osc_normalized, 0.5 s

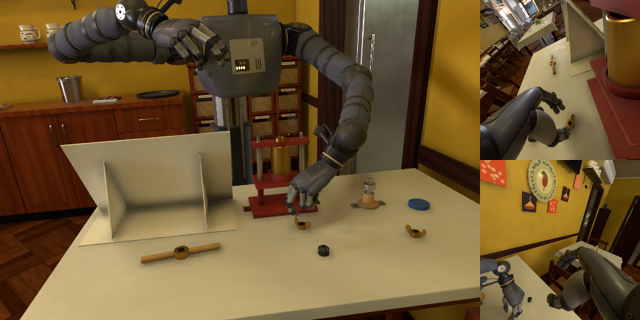R 526 -248 435, 21 54 -81, 93 15 34, 59, tips 15 10 124, 24 84 125, 6 84 125, -10 40 66, -22 39 60. L 547 -48 62, -16 -1 -99, -1 100 -1, 34, tips 15 -22 124, 23 -71 126, 7 -71 125, -10 -40 66, -22 -39 60. Camera 1201 -457 465, -89 33 -33, 37 93 -6

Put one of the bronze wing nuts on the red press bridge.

[0.000, 0.000, 0.000, 0.000, 0.000, 0.000, -0.23, 0.000, 0.000, 0.000, 0.000, 0.000, 0.000, 0.000, 0.000, 0.000, 0.000, 0.000, 0.000, 0.000, 0.000, 0.000, -0.003, -0.002, -0.225, 0.000, 0.000, 0.000, 0.39, -0.001, -0.027, 0.000, 0.000, 0.032, 0.000, 0.000, 0.026, 0.000, 0.000, 0.000, 0.000, 0.000, 0.000, 0.000]
